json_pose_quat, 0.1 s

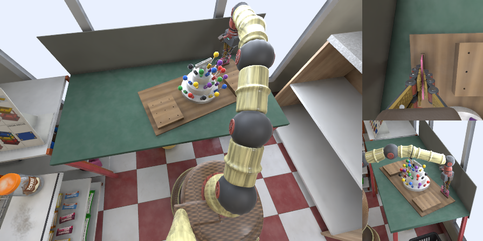R 806 -195 60, 1 0 -100, -94 -35 0, 2. Camera 44 182 718, 46 -5 -89, -11 -99 0
{"arm": {"position": [0.806, -0.195, 0.060], "rotation": [0.000, -0.822, 0.569, -0.003], "gripper": 0.002}}

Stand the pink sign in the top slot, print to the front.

{"arm": {"position": [0.806, -0.194, 0.068], "rotation": [0.000, -0.823, 0.568, -0.004], "gripper": 0.000}}
